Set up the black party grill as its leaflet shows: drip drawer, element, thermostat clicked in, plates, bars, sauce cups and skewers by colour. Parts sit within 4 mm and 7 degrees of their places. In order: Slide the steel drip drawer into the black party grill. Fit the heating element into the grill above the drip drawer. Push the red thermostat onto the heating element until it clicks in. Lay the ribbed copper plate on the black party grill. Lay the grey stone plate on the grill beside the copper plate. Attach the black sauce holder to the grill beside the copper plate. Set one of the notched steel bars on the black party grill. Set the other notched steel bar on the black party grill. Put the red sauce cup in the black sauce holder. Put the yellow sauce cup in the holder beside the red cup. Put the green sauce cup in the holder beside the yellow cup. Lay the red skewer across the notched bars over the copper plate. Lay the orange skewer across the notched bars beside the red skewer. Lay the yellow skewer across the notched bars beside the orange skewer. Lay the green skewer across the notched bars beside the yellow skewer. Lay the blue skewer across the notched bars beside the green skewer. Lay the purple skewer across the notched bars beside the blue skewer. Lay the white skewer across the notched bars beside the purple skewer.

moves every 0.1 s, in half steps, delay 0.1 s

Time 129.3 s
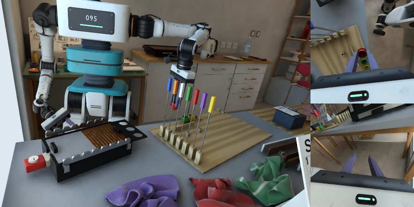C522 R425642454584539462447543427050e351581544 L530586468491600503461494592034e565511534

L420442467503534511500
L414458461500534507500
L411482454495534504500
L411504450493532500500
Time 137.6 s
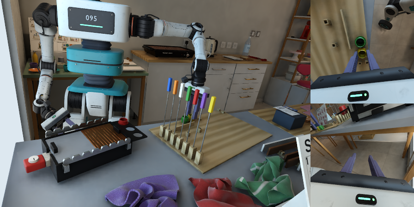C522 R425642454584539462447543427050e351581544 L560612486501600500439500579034e558511553

L487448495501504503500
L469430486504512505500
L449422477505520508500
L435422469506526510500e512506477
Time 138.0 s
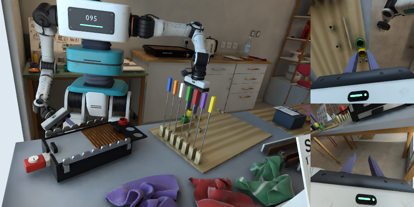C522 R425642454584539462447543427050e351581544 L554600484498600501445498583034e558509554

L425426465505530512500e520514463
L421430460503530511500
L418436458503530511500
L414446456503532511500
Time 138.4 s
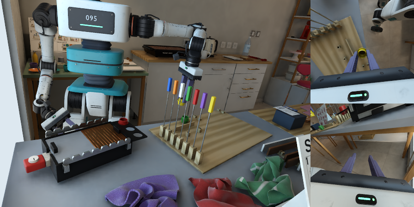C522 R425642454584539462447543427050e351581544 L540586477492600504462493592034e561511547

L412454453501532510500
L410466447499532506500
L410480444496530502500
L411498438496528500500
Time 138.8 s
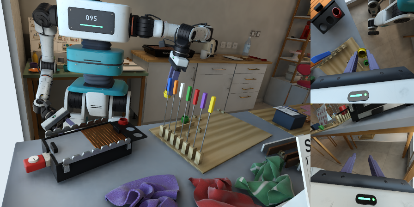C522 R425642454584539462446543427050e351581544 L521575466487599508486490599034e566511527

L415514436494528499500
L421528430490526497500e478500380
L428536425489524496500e468502386
L437540418487524495500e458504394
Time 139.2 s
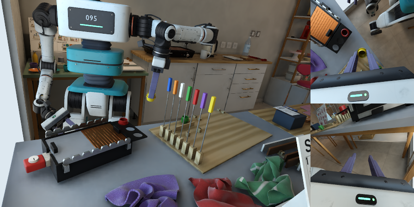C522 R425642454584539462446543427050e351581544 L502578452491599507508494600034e563511499

L445542416487526495500
L456548418488524497500
L465554426489522498500
L479552448491514499500
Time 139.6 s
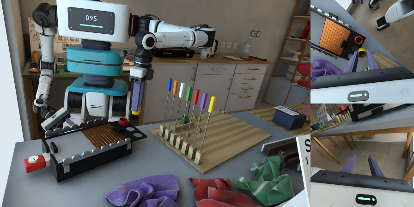C522 R425642454584539462446543427050e351581544 L488589432496600499528502596034e551515474

L493542473495506501500
L502524489497502501500
hold
hold
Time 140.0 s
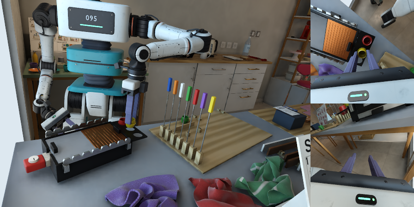C522 R425642454584539462446543427050e351581544 L486596427496600497533505594034e550517472

L502500501
hold
L500504500
L500508500498502499500
L500510500
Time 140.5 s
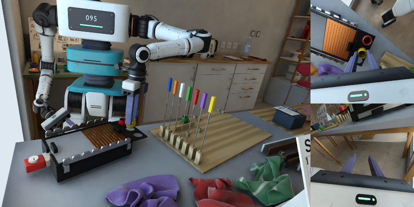C522 R425642454584539462447543427050e351581544 L486597427496600496533505594034e550517472

L500510500
L500510500
L500510500
L501508498
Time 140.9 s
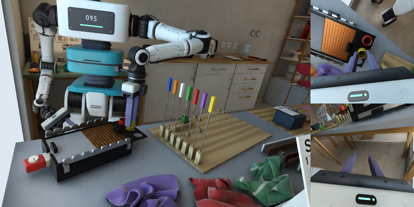C522 R425642454584539462447543427050e351581544 L486599427496600496534505594034e549518472

L500508500
L500510500
L500510500
L500510500
